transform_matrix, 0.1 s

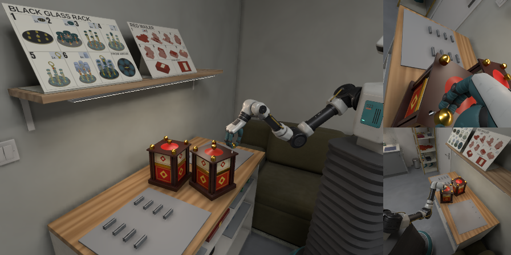R 594 -282 262, 1 -1 -100, 98 19 1, 20, tips 15 29 124, 24 64 125, 6 64 125, -10 41 60, -21 41 54. Base. Camera 1091 669 724, -25 -91 -33, -96 27 0
matrix: -0.188 0.982 0.014 0.594 0.982 0.188 -0.011 -0.282 -0.013 0.012 -1.000 0.262; gripper: 0.020; thumb: 0.015 0.029 0.124; index: 0.024 0.064 0.125; middle: 0.006 0.064 0.125; ring: -0.010 0.041 0.060; little: -0.021 0.041 0.054
base: 0.000 0.000 0.000

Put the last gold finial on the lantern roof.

matrix: -0.244 0.970 0.014 0.603 0.970 0.244 -0.005 -0.270 -0.008 0.012 -1.000 0.256; gripper: 0.006; thumb: 0.015 0.032 0.123; index: 0.024 0.063 0.125; middle: 0.006 0.062 0.124; ring: -0.010 0.041 0.059
